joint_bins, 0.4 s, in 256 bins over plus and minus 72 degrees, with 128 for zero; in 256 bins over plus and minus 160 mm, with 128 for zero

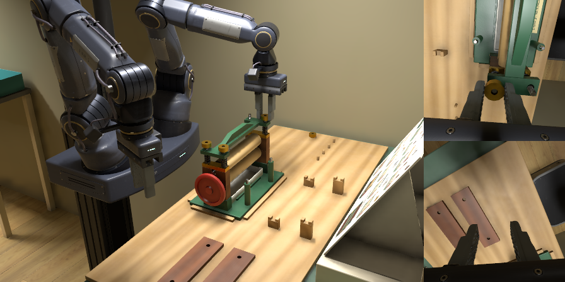R joints -11 14 -34 94 -12 68 -85, 417 -385 216, 0 1 -100, -92 39 0, 41. L joints -69 58 -84 94 39 76 72, 452 105 207, 0 0 -100, -100 0 0, 25. Torso joints 553. Base. Camera 995 -989 691, -50 76 -42, 84 54 -5

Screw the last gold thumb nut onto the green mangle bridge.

128 128 128 128 128 128 128 94 128 127 127 127 127 130 129 83 128 128 128 128
